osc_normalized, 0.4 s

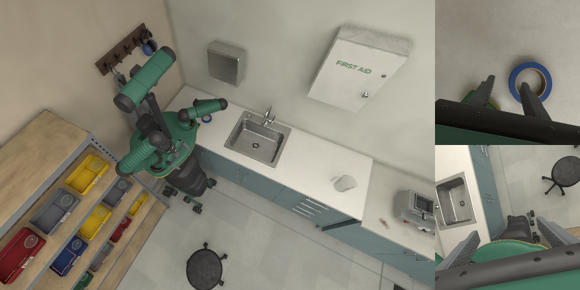R 322 -180 1650, 21 19 -96, -1 -98 -20, 110. L -40 527 1010, -13 26 -96, 89 45 0, 50. Base. Camera 729 -506 2669, -23 42 -88, 89 45 -2

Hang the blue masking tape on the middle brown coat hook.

[0.002, 0.000, 0.000, 0.000, 0.000, 0.000, -1.00, 0.057, 0.051, -0.278, 0.000, 0.000, 0.000, 0.10, 0.000, 0.000, 0.000]
